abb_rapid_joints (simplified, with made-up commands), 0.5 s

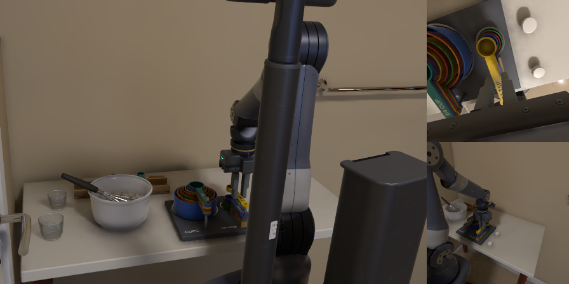R joints 18 11 113 0 56 -5, 344 -92 927, -1 0 -100, -22 -98 0, 15. Torso joints 445. Base. Camera -577 593 1491, 79 -51 -35, -52 -85 7
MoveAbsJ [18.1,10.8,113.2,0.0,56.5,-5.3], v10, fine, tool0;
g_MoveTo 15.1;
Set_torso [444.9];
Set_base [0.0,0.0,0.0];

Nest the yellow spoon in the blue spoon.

MoveAbsJ [18.1,11.7,114.0,0.0,54.7,-5.4], v20, fine, tool0;
g_MoveTo 9.0;
